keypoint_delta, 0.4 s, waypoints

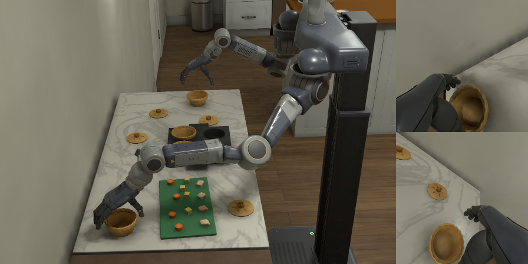R -33 918 2060, 0 100 0, -99 0 14, 96, tips 15 -19 119, 21 113 120, 4 114 122, -13 114 118, -28 111 97. L -271 975 1198, 0 100 0, 98 0 22, 96, tips 15 19 119, 21 -112 121, 4 -113 122, -13 -113 119, -28 -110 98. Base. Camera 1021, -2 49 87, 100 3 0

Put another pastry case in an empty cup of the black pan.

Rt500500500i500500499m500500499r500500500l500500501 L500500500489500497511500502t500486506i500520505m500522504r500522503l500512508 B500500500
